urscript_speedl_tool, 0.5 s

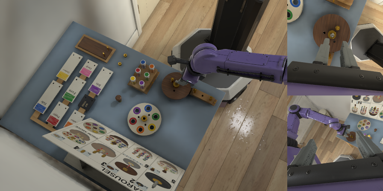R -31 554 668, 32 61 -72, -95 27 -18, 94. L 59 1039 453, -29 95 12, 36 0 93, 28. Camera 1137, -8 93 35, 100 9 0

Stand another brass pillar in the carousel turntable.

speedl(in_tool([0.000, 0.000, 0.000, 0.00, 0.00, 0.00]), a=5) # right
rq_move(0) # right
speedl(in_tool([-0.097, -0.013, 0.010, 0.19, 0.09, -0.51]), a=5) # left
rq_move(178) # left
